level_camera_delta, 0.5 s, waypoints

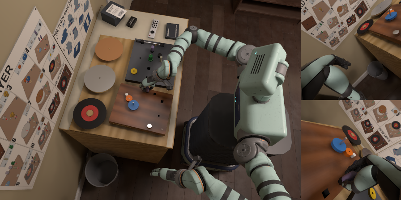R 28 1004 484, 0 100 0, -99 0 -10, 13, tips 12 27 104, 20 52 105, 6 52 105. L 100 903 48, 0 100 0, 99 0 -16, 81, tips 13 10 103, 18 -89 104, 3 -90 105. Base. Camera 1095, 4 92 39, 100 -4 0

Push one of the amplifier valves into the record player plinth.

R500506500500500500488t502518494i498490497m499491496 L500500500500500499500 B500500500
